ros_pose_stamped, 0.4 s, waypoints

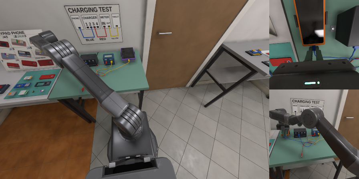R 618 486 893, 1 0 -100, 1 -100 0, 11. Base. Camera -95 -6 1395, 59 -8 -80, -12 -99 0
pose: {position: {x: 0.6182, y: 0.4862, z: 0.8934}, orientation: {x: -1.000, y: -0.006, z: -0.004, w: 0.001}}
gripper: {position: 0.0107}
base: {forward: 0.0000, left: 0.0000, turn_left: 0.000}

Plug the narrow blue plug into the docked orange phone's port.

pose: {position: {x: 0.6199, y: 0.4859, z: 0.8943}, orientation: {x: -1.000, y: -0.006, z: -0.004, w: 0.000}}
gripper: {position: 0.0257}
base: {forward: 0.0001, left: 0.0000, turn_left: 0.000}
